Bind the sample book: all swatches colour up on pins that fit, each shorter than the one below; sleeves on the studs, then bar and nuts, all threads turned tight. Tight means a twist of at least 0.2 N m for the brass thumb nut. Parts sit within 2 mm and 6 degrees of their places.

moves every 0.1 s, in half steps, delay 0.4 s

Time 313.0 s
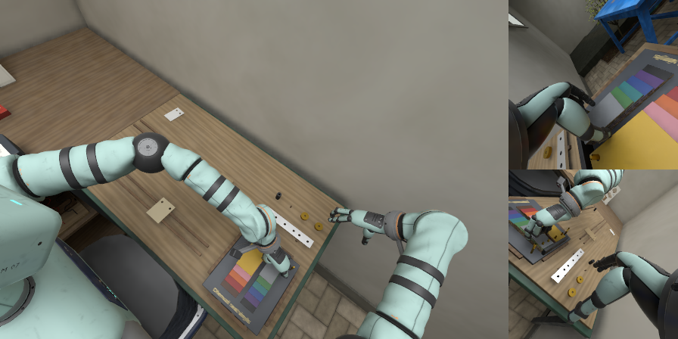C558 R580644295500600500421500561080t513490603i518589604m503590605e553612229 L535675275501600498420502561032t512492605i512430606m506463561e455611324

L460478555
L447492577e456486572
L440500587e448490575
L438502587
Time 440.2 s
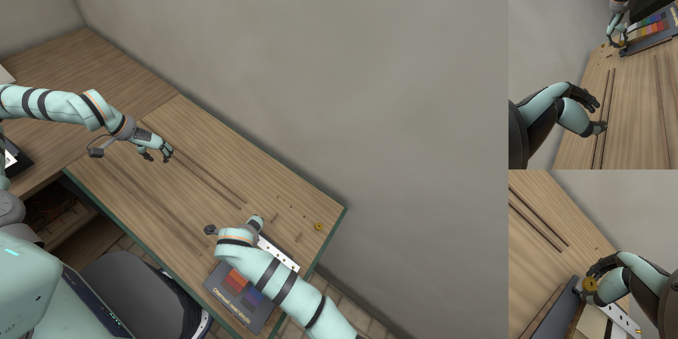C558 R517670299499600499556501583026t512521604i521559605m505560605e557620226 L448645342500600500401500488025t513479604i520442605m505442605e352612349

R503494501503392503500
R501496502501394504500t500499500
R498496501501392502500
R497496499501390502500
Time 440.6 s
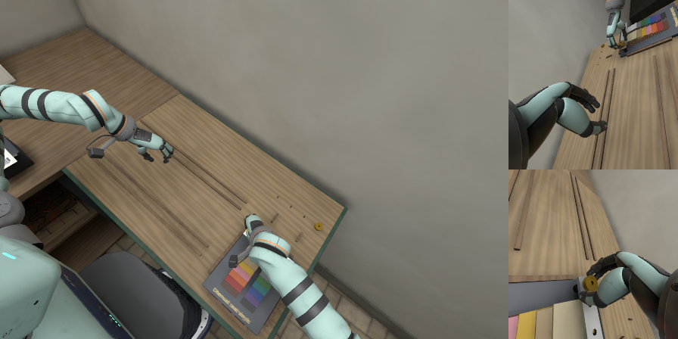C558 R517670298501600498476503597029t512519604i520560605m505561605e559616213 L448645342500600500401500488025t513479604i520442605m505442605e352612349

R497496499501390502500t500502500i500498500m500498500
R498496501500390500500t500504500i500496500m500496500
R498496501498396501500
R497496499498434501500i500496500m500496500
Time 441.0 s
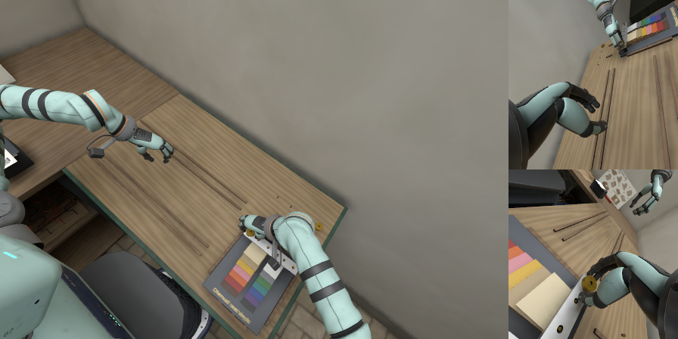C558 R518670299501600500413501550030t513518604i520561605m505561605e558619220 L448645342500600500401500488025t513479604i520442605m505442605e352612349

Rt500503500i500496500m500496500
Ri500501500
Rt500502500i500499500m500499500
Rt501509498i499496499m500497499
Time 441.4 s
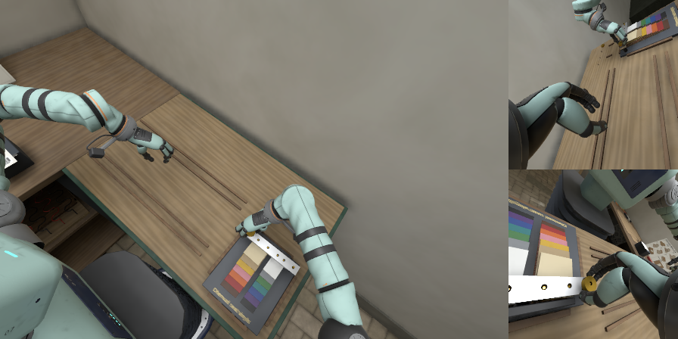C558 R518670299500600500404500472024t513521604i520558605m505558605e554622237 L448645342500600500401500488025t513479604i520442605m505442605e352612349

Rt502512497i499494498m500496498
R499498498502524499500t501507498i500496499m500497498
R499496496501568497500t501508498i500496499m500496498
R500496496500598500500t501510498i499495499
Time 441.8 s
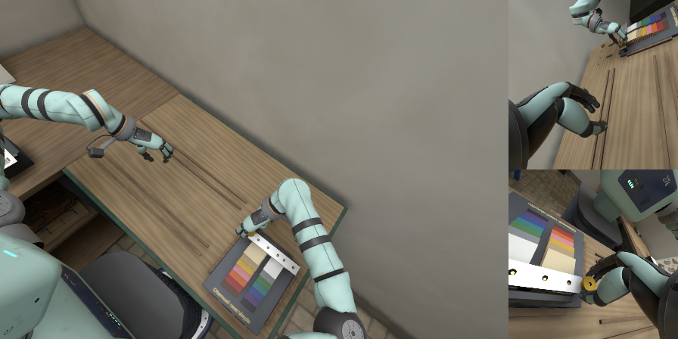C558 R518670299500600500407500463022t512522604i520557605m505556605e553621240 L448645342500600500401500488025t513479604i520442605m505442605e352612348

R500498496501608502500t502513497i499494499m500495499
R500498496500610500500t503514496i499493498m500494498
R501496497502610499500t503515495i499492498m500493498
R499498498503608501500
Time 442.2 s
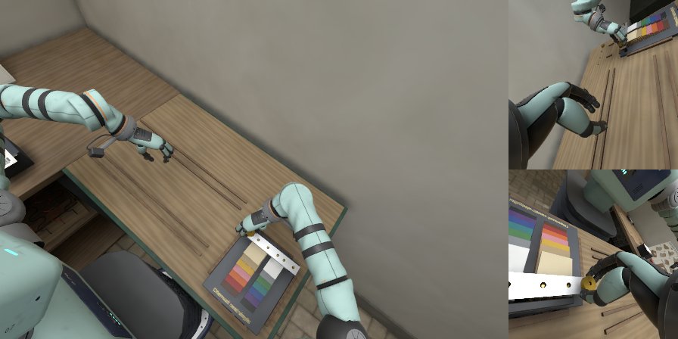C558 R518670299501600500401501486020t512523604i520556605m505555604e555622234 L448645342500600500401500488025t513479604i520442605m505442605e352612348

R499498496503604501500
R498498494500604500500
R498498494500606500500
R497498497502610499500t502508498i499495498m500496498
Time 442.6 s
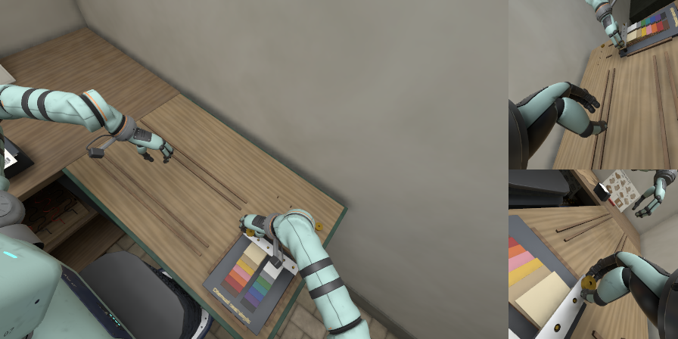C558 R518670299502600499422502563019t512524604i520556605m505555605e558619217 L448645342500600500401500488025t513479604i520442605m505442605e352612348

R497498499504610499500t501500500i500499500m500499500
R499496498504588499500t500499500i500501500m500501500
R499496498501544497500t500498500i500502500m500501500
R499498498499492498500t500498500i500502500m500502500
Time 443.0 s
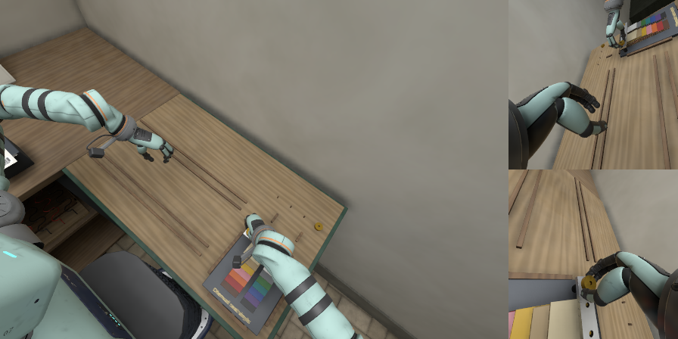C558 R518670298500600498491502600018t512525603i520556605m505556605e559616214 L448645342500600500401500488025t513479604i520442605m505442605e352612349

R499498498500438500500t501498500i500503500m500503500
R500498496498404501500t501497500m500503500
R500498496500392500500t500498500
R502496499503390501500t500499500i500501500
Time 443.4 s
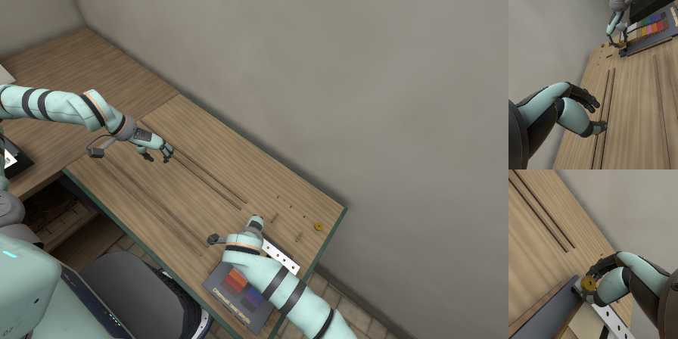C558 R518670298500600500549500587022t511522604i520557605m505557605e558618224 L448645342500600500401500488025t513479604i520442605m505442605e352612349

R503496501503390501500
R501496502501392502500
R500496500501392502500
R498496501501390502500t500499500
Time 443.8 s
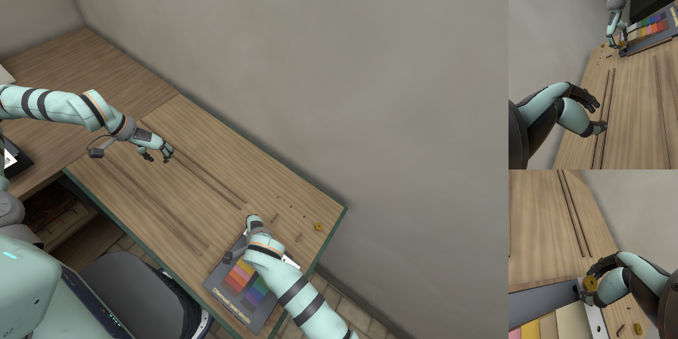C558 R517670298500600498490502599028t512520604i520561605m505560605e559616214 L448645342500600500401500488025t513479604i520442605m505442605e352612348

R497496499499390503500m500501500
R497496499498390501500t501503501i500495500m500496500
R497496499500390500500
R497496499500410500500i500495500
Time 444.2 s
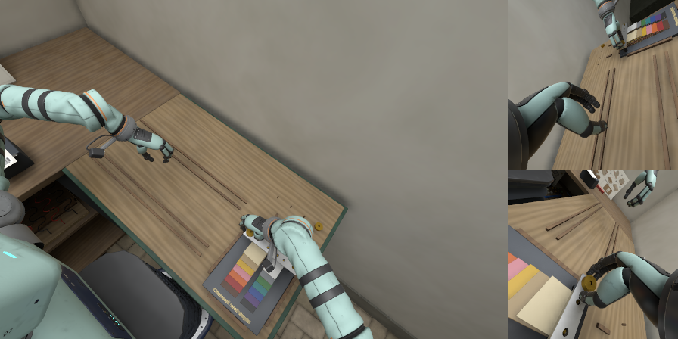C558 R518670298501600500420501560028t512519604i520561605m505560605e559617217 L448645342500600500401500488025t513479604i520442605m505442605e352612349

R497496499499454498500i500498500
Rt500506498i499497499m500498499
R500496496499498498500t501513496i499494498m500495498
Rt501518494i498491497m500493497
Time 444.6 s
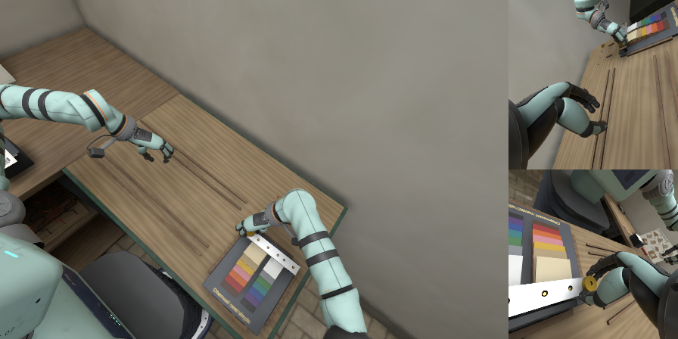C558 R518670299500600501402500482025t513521604i520558605m505558605e555621235 L448645342500600500401500488025t513479604i520442605m505442605e352612349

hold
R499496498500522500500t502517495i499491498m499492498
R499496496500564500500
R500498496500596500500e525498423
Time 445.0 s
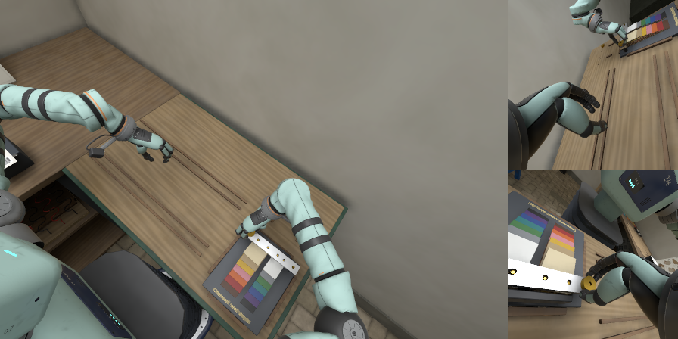C558 R518670299500600500407500462021t512523604i520556605m505556604e553620240 L448645342500600500401500488025t513479604i520442605m505442605e352612348

R500498496500610500500t503517495
R501498497500612500500
R501498497502610499500
R500498496502608499500
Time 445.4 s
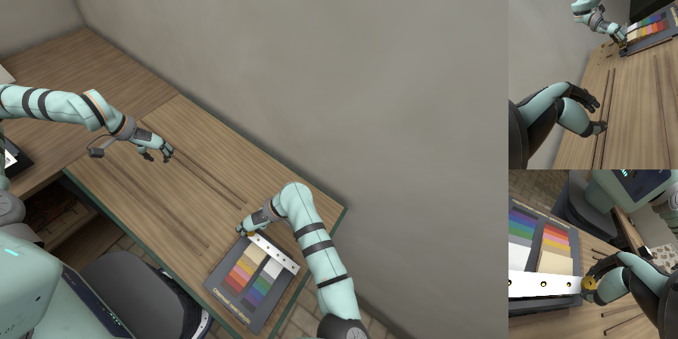C558 R518670299501600500401501484018t512524604i520555605m505555604e555621235 L448645342500600500401500488025t513479604i520442605m505442605e352612348

R500498496502606499500t502515495m500494497
R499498496501604502500t502514495
R499500496501606502500t502513496
R499498496502608499500t502509498i499494499m500496499
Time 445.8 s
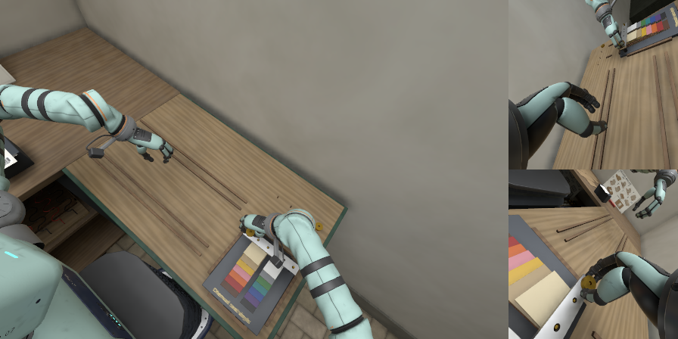C558 R518670299501600499421502562018t513524604i521556605m505555605e559617218 L448645342500600500401500488025t513479604i520442605m505442605e352612348

R499498498502608499500t501502500i500499500m500499500
R499498498504596499500t500499500i500501500m500501500
R499496498503554497500t500499500i500502500
R500498500499504498500t500499500i500502500m500502500
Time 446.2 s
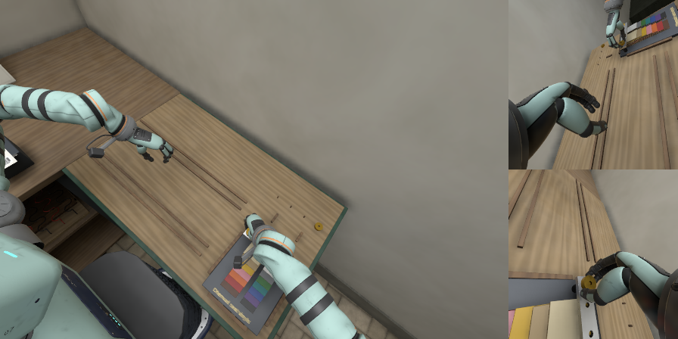C558 R518670298500600498490502599018t512525604i521556605m505555604e559613214 L448645342500600500401500488025t513479604i520442605m505442605e352612349

R499498498497448499500t501498500i500503500m500503500
R500498496499408498500t501497500i500504500
R500498496500394500500
R501498497501392502500m500502501
